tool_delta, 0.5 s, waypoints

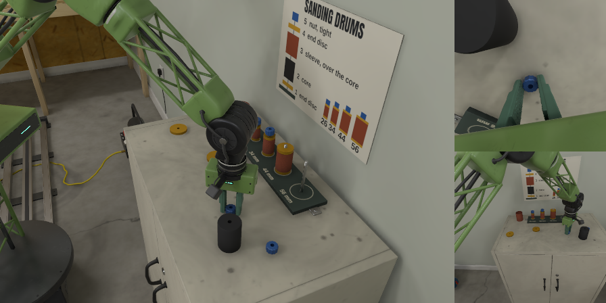R 15 652 646, 0 100 0, -97 0 24, 27. Base. Camera 656, 1 59 81, 100 -1 0

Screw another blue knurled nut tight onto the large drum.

R499500484500500497488 B500500500
